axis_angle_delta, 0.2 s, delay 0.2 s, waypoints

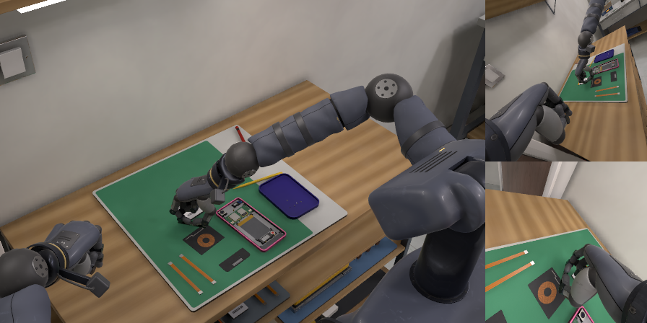R 586 67 832, -6 8 -99, 82 58 0, 0, tips 18 36 106, 19 55 108, 7 45 63, -10 43 56, -22 42 51. L 478 330 999, 17 -23 -96, -59 75 -29, 0, tips 21 -44 80, 17 -48 125, 6 -44 74, -10 -40 66, -22 -39 60. Base. Camera -167 533 1796, 59 -47 -66, -61 -79 2

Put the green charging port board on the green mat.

right position: 3.7 3.5 -0.2; rotation: 0.00 0.01 -1.00 17.7; thumb: 0.0 0.4 -0.2; index: 0.0 -0.4 -0.3; middle: 0.0 -0.1 0.0; ring: 0.0 -0.1 0.0; little: 0.1 -0.1 0.1
left position: 0.0 -0.1 0.0; thumb: 0.0 0.0 0.0; index: 0.0 -0.1 0.0; middle: 0.0 0.0 0.0; ring: 0.0 0.0 0.0; little: 0.0 0.0 0.1
base: 0.0 0.0 -0.1
